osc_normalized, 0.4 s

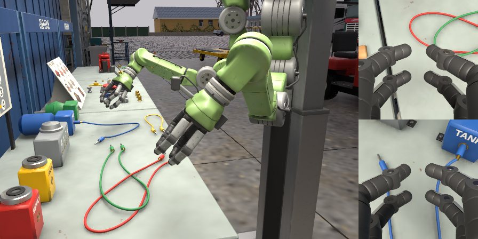R 617 -240 131, 64 34 -69, 48 -88 2, 16, tips 18 -16 147, 18 16 147, -18 16 146, -18 -16 146. L 491 480 184, 62 -16 -77, -25 -97 0, 16, tips 18 16 147, 18 -16 147, -18 -16 146, -18 16 147. Base. Camera 597 1068 427, -21 -94 -28, -98 22 -1

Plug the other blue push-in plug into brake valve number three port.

[-0.183, 0.131, -0.007, -0.035, 0.068, 0.487, 0.75, 0.000, 0.000, 0.000, 0.000, 0.000, 0.000, 0.000, 0.000, 0.000, 0.000, 0.000, 0.000, -0.002, 0.000, 0.001, 0.000, 0.000, 0.000, 0.74, 0.000, 0.000, 0.000, 0.000, 0.000, 0.000, 0.000, 0.000, 0.000, 0.000, 0.000, 0.000, 0.000, 0.000, 0.000]
